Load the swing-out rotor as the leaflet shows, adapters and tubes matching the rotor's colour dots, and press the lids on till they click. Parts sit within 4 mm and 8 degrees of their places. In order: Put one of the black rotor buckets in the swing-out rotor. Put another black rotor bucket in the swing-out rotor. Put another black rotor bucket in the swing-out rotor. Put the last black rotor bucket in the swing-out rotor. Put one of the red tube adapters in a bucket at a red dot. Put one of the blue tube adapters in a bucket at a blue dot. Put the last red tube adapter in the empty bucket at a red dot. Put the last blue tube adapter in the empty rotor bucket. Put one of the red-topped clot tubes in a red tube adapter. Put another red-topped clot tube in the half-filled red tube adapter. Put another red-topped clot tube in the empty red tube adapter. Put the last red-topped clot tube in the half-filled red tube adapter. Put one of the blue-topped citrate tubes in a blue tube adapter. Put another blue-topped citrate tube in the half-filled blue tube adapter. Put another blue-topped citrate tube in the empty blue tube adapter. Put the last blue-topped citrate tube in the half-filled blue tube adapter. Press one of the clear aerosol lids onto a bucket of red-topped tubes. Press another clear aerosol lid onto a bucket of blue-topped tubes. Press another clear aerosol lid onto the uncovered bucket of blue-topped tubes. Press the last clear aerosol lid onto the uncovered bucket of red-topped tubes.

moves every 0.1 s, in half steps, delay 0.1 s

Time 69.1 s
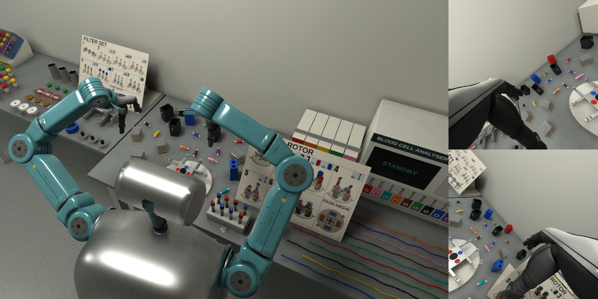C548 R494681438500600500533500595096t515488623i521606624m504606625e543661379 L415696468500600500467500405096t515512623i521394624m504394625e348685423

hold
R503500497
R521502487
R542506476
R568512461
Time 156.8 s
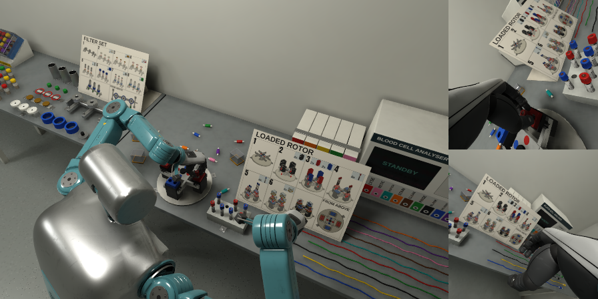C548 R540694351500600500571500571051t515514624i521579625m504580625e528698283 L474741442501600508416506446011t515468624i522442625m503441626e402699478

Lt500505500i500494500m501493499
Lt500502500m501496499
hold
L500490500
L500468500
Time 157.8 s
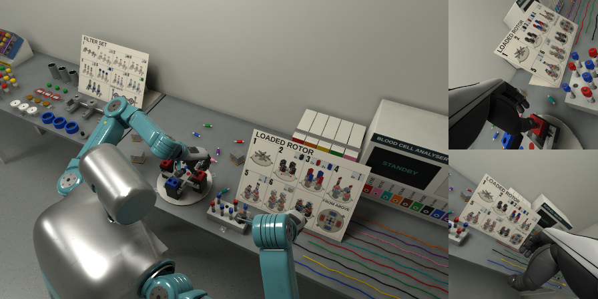C548 R539694351500600500571500571051t515514624i521579625m504580625e528698283 L478733438501600508416505445021t515472624i522435625m504435625e407695475

L592516429493500499500i499500500
L593514427496500499500
L592516429496500499500
L581514438496500499500
L562512453496500499500
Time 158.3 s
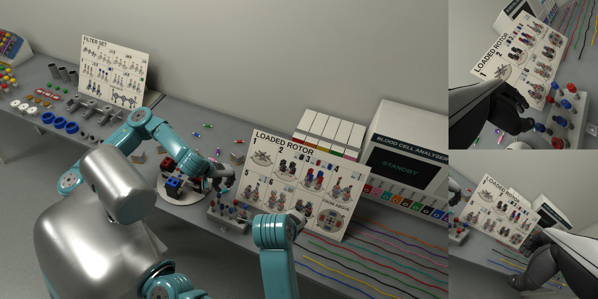C548 R540694351500600500571500571051t515514624i521579625m504580625e528698283 L504736418500600503416501445021t515472624i521435625m504435625e434696456

L539508471
hold
L504500498
L500500500498500499500e495492503
L500500500e495492503
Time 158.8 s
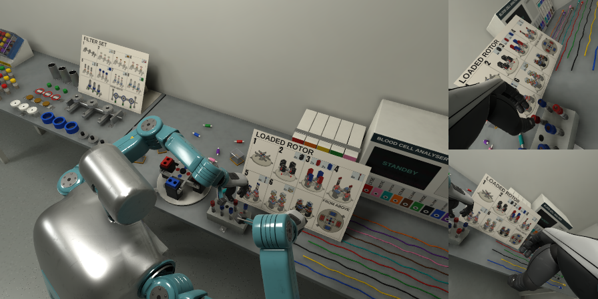C548 R540694351500600500571500571051t515514624i521579625m504580625e528698283 L510738413500600501416501445021t515472624i521435625m504435625e438697451

Le497500503
hold
hold
L500516500
L498534499
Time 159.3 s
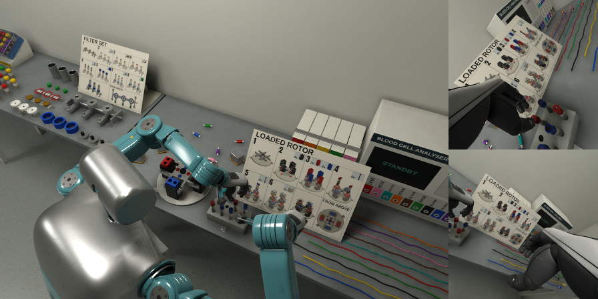C548 R540694351500600500571500571051t515514624i521579625m504580625e528698283 L511738413501600501416501445021t515472624i521435625m504435625e438697452

L500542500
L500538500t500498500i500502500m500503500
L500526500t500495500i500504500m500505500
L500514500m500505500
Lt500496500i500504500m500505500
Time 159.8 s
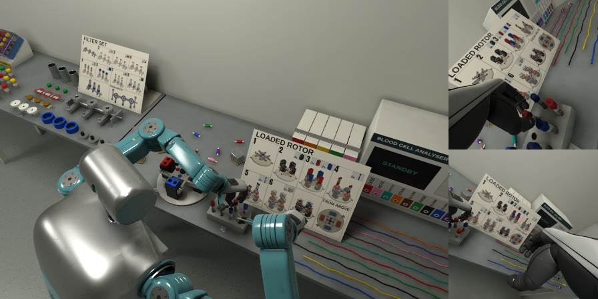C548 R540694351500600500571500571051t515514624i521579625m504580625e528698283 L510746413500600501416501445017t515470624i521437625m504437625e439701453

Lt500496500i500504500m500505500
Lt500498500i500504500m500505500
Lt500501500i500505500m500500499
Lt500497499i500501500m500502499
Lt500490497i500504498m500503498
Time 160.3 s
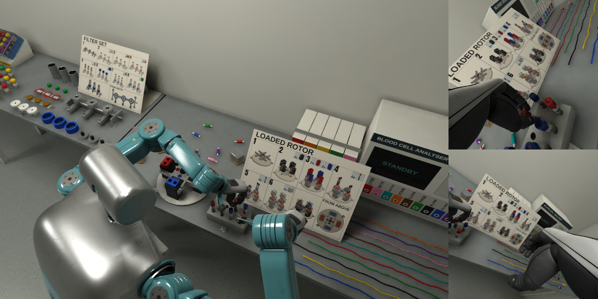C548 R540694351500600500571500571051t515514624i521579625m504580625e528698283 L510747413500600501416501445011t516468625i521443626m504442626e439701453

Lt501484495i500506497m500505498
L500486500t501488496
L498460499i500505498
L497436503500502500500t500490497e491462498
L495426512500504500500
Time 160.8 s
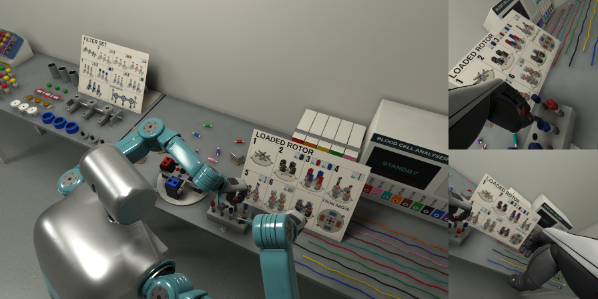C548 R540694351500600500571500571051t515514624i521579625m504580625e528698283 L510742413500600501416501445007t516465624i521443625m504442625e438697452

L487434536500512500500m500505498
L475450568502522501500
L458460593502530501500
L442462603502534501500
L425460594503536503500t501488497i499506498m501506498e397504572
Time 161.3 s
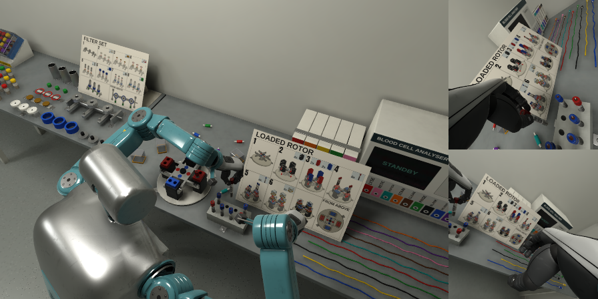C548 R540694351500600500571500571051t515514624i521579625m504580625e528698283 L504727429500600501408501461007t516465624i522443625m504442625e422695466

L407460575503538503500t501487496i499507498e391500561
L400462556502536504500t501485495i499508497m501507497
L405468542500530503500
L427486526500522503500
L457510513500514503500m500507497
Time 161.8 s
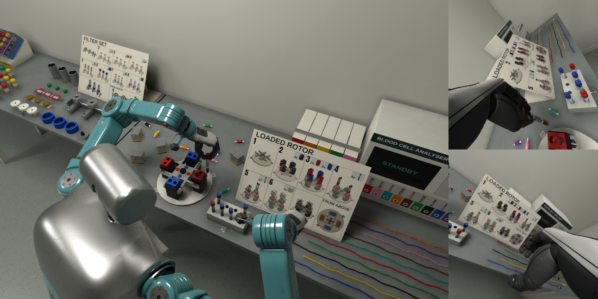C548 R539694351500600500571500571051t515514624i521579625m504580625e528698283 L480718445500600503400500490007t516464624i521444625m505442626e397697479

L482522505
Lt500490497i499505499m500506498
L500504500
hold
Li500505498
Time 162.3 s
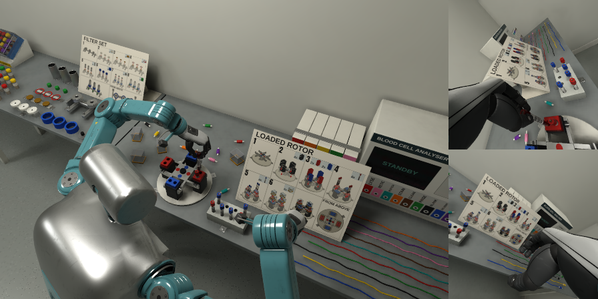C548 R540694351500600500571500571051t515514624i521579625m504580625e528698283 L476720447499600503400499495007t516465624i521443625m504442626e395699480

L500500500501500498500
L500506500502500494500
L498512499504500490500
L498520499502500491500
L498524499
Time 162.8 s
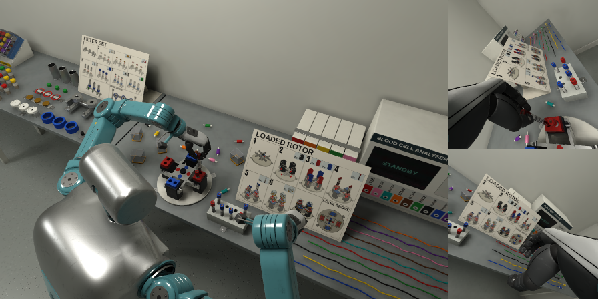C548 R540694351500600500571500571051t515514624i521579625m504580625e528698283 L476722447503600505400503495007t516465624i521443625m504442626e393700480

L500536500
L500548500
L502560501
L502564501
L501552498e492520503
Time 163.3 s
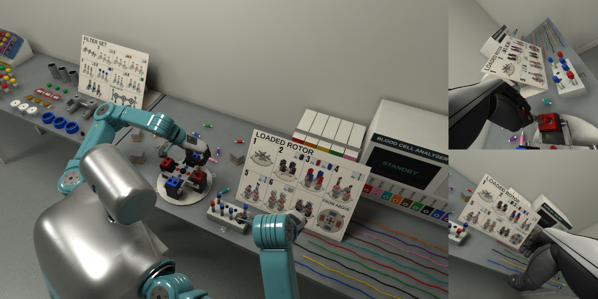C548 R540694351500600500571500571051t515514624i521579625m504580625e528698283 L476734447504600505400505495007t516465624i521443625m504442626e391708482

L500534500t500493498i499504499m500504498
L500518500t500497499i500501499m500502499
Lt500501500i500499500m500499500
L500502500t500501500i500499500
Lt500502500i500498500m500498500
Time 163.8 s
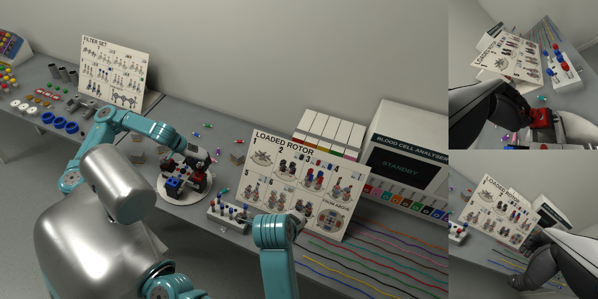C548 R540694351500600500571500571051t515514624i521579625m504580625e528698283 L476741446504600505400505495009t516466624i521442625m504442626e390710482

Lt500502500i500497500m500497500
Lt500505500i500494500m500493500
Lm500494499
Lt500503500m500497499
hold
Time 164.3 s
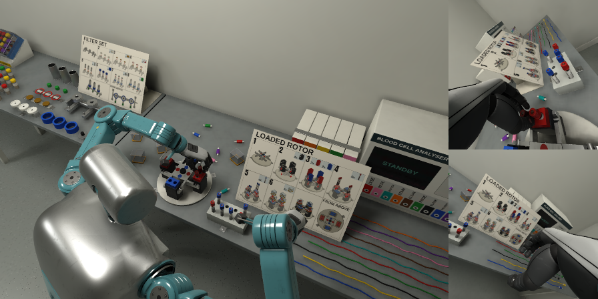C548 R540694351500600500571500571051t515514624i521579625m504580625e528698283 L476741446504600505400505495021t515471624i521436625m504435626e390710482

hold
L500486500
L500462500
L506454490
L518464476
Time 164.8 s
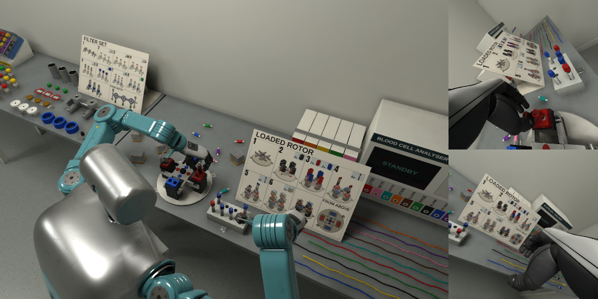C548 R540694351500600500571500571051t515514624i521579625m504580625e528698283 L476737446504600505400505494021t515471624i521436625m504435625e390708482

L538482454499500502500
L558498431
L572510415497500503500
L576512407e605484454
L579512404496500502500e603484444
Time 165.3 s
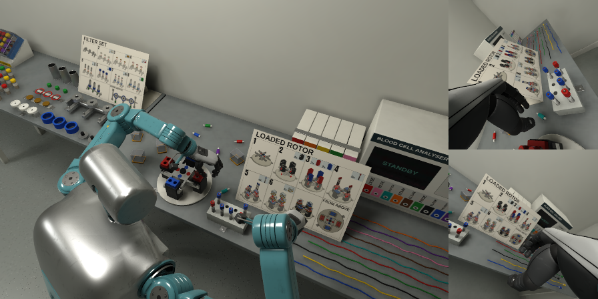C548 R540694351500600500571500571051t515514624i521579625m504580625e528698283 L490734430502600504400502494021t515471624i521436625m504435625e414703474

L579512404
L577514406496500502500
L575512409
L563510422497500500500
L547508443e545490446
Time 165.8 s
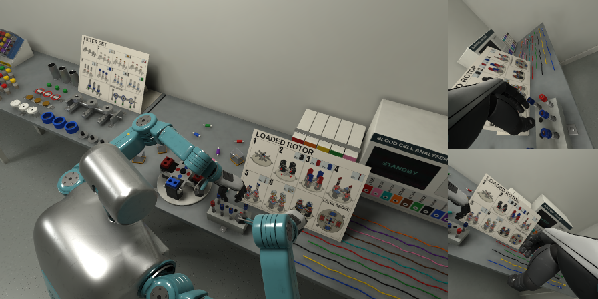C548 R540694351500600500571500571051t515514624i521579625m504580625e528698283 L509737405500600501400500494021t515471624i521436625m504435625e437702455

L528504468e523486467
L511500488e505486488
Le500498500
L500500500
hold
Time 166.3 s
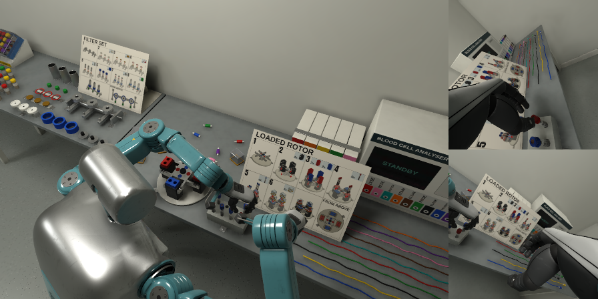C548 R539694351500600500571500571051t515514624i521579625m504580625e528698283 L514738399500600500400501494021t515471624i521436625m504435625e440700451

L500502500
L498518499e496492502
L499536502499500502500e495492503
L500540503e495502506
L499538502t500496500i500503500m500503500
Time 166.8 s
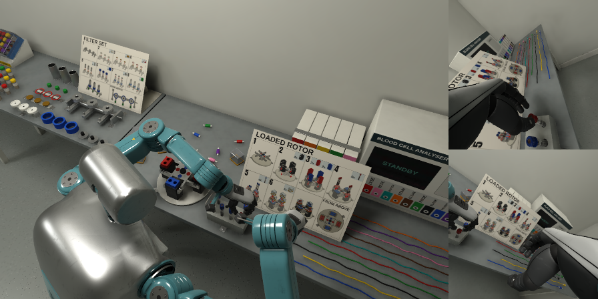C548 R539694351500600500571500571051t515514624i521579625m504580625e528698283 L514743399500600500400500494021t515471624i521436625m504435625e439699451

L500526500t500494500i500504500m500505500
L500512500i500504500m500505500
L500504500500502500500t500495500i500505500m500505500
Lt500496500i500505500m500505500
Lt500501500i500505500m501500500
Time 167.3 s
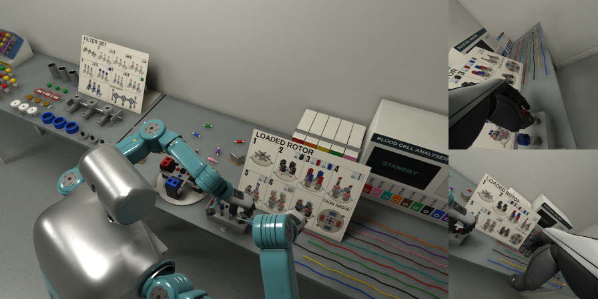C548 R540694351500600500571500571051t515514624i521579625m504580625e528698283 L514747399500600500400500495011t516466625i521440625m504440625e439701452

Li500505500
Lt500495498i500502499m500503499
Lt501487496i499504498m500505498
hold
L500482500t500488497i499504498m500505498
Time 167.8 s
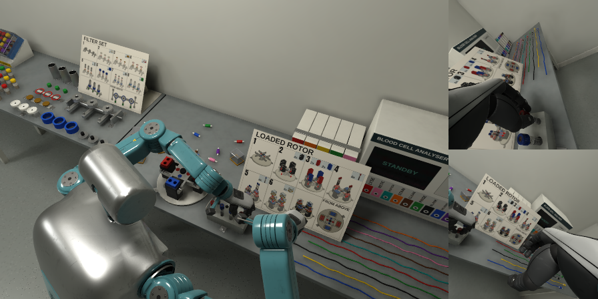C548 R540694351500600500571500571051t515514624i521579625m504580625e528698283 L514747399500600500400500495007t516465624i521445625m504441626e439701452

L500456500m500506498e497468495
L500426500e489440491
L500404500e483416483
L495390503e478420483
L486390509500502500500e478448494
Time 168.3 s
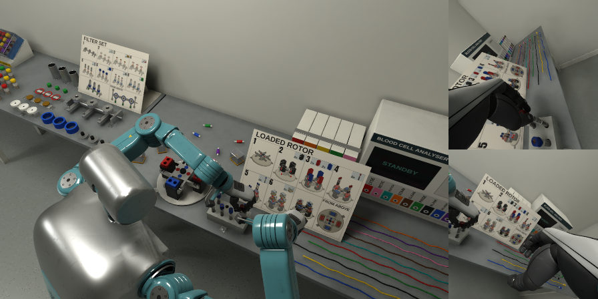C548 R540694351500600500571500571051t515514624i521579625m504580625e528698283 L514733399500600500400500495005t516463624i520445625m503440626e437690450

L466406529500506500500e466470521
L441428549500512500500e448482547
L418458566500516500500e425498573
L406486577500520500500t499489496i500505498m501508496e413516584
L399506582499520502500t499487496i500506498e403528583
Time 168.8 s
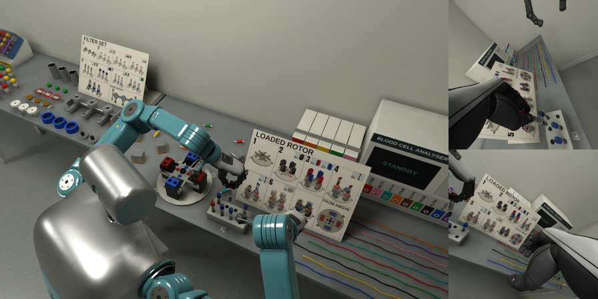C548 R540694351500600500571500571051t515514624i521579625m504580625e528698283 L500711411501600500400501504005t516463624i520445624m503440626e421683462

L396510582499520502500t499486495i500507498m501509496
L398512583500522503500
L398510583502522501500
L396512582502520501500
L396512582499520502500e384544529
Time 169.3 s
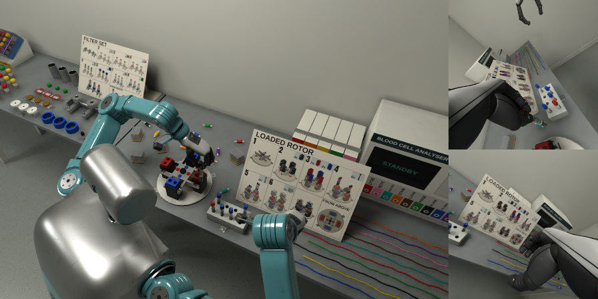C548 R540694351500600500571500571051t515514624i521579625m504580625e528698283 L474713432501600500403501523004t516463624i521446624m504440626e392694479

L398512583499522502500e385540516
L398512583500522503500
L403512580500520503500
L413510572500518503500
L434518554499514502500
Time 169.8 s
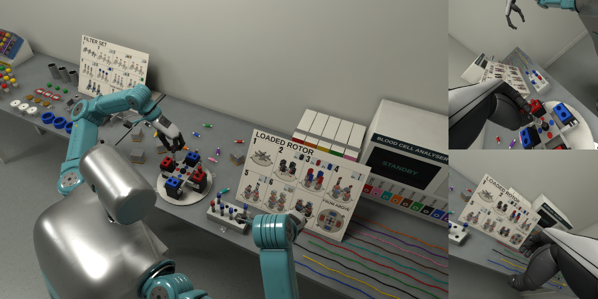C548 R540694351500600500571500571051t515514624i521579625m504580625e528698283 L448716454501600499409501541004t516463624i521446624m504440626e364705480

L462532531
L485530514502502501500
hold
hold
L500502500
